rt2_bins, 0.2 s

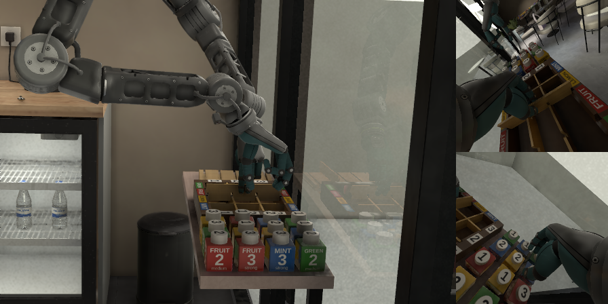R 357 -303 166, 0 0 -100, 99 17 0, 42, tips 15 18 124, 24 75 125, 6 76 125, -10 40 66. L 355 -6 73, 0 -3 -100, -2 100 -3, 0, tips 15 -39 125, 24 -54 125, 7 -54 126, -10 -42 56. Base. Camera 116 -1829 582, 10 97 -22, 99 -10 4

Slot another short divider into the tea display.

0 128 128 128 128 128 128 142 128 128 128 128 128 128 128 128 128 128 128 128 128 128 122 128 128 128 255 128 128 128 128 128 128 128 128 128 128 128 128 128 128 128
